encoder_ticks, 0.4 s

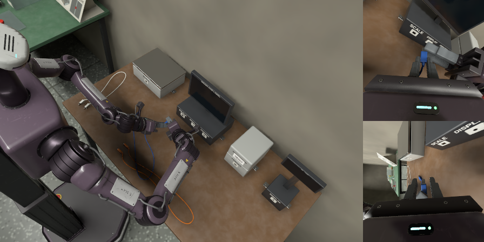R joints 27 50 -42 86 -43 17 -76, 546 -145 924, 35 81 -47, 12 -54 -83, 30. L joints 52 13 -101 92 20 -62 -71, 513 -135 920, 79 -29 -53, 6 -83 55, 15. Torso joints 806. Base. Camera 37 -641 2069, 41 34 -85, 73 -68 8
2350,2622,1573,3031,1558,2246,1185,30,2638,2190,900,3090,2281,1346,1245,15,806,0,0,2048

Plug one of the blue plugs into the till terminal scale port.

2364,2641,1580,3023,1539,2269,1189,30,2637,2190,906,3085,2266,1346,1240,0,806,0,0,2048
